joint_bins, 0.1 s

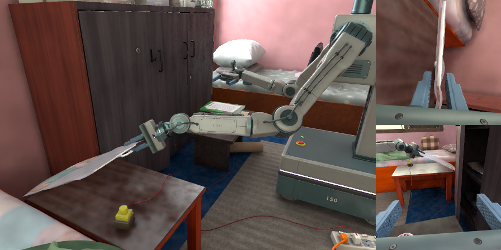R joints 33 4 71 86 -83 101, 698 -71 158, 16 98 -10, 99 -16 6, 110. L joints 27 45 55 21 -28 -87, 705 785 94, 76 49 -43, 50 -1 86, 20. Torso joints 304. Camera 110 1408 533, 45 -80 -39, -87 -49 -1

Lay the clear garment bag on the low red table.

128 128 128 128 128 128 255 126 126 123 129 134 126 72 128
